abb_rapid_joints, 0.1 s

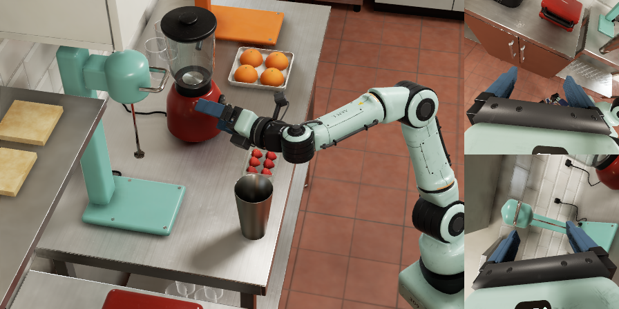R joints -6 -6 -4 89 -102 67 -33, 368 -510 396, 36 -92 -15, -53 -7 -85, 94. L joints 2 -38 -5 113 18 63 130, 231 230 289, 59 -46 -66, -55 -83 10, 94. Torso joints 286. Camera 991 599 1545, -36 -60 -71, -84 54 -2
T_ROB_R: MoveAbsJ [-5.6,-5.7,-4.3,89.4,-101.9,67.4,-32.8], vmax, fine, tool0;
T_ROB_R: g_MoveTo 94.0;
T_ROB_L: MoveAbsJ [2.2,-37.7,-4.5,113.4,17.8,63.0,129.6], vmax, fine, tool0;
T_ROB_L: g_MoveTo 94.0;
Set_torso [286.4];

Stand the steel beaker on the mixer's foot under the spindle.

T_ROB_R: MoveAbsJ [-7.1,-8.4,-0.6,102.7,-102.2,78.5,-34.1], vmax, fine, tool0;
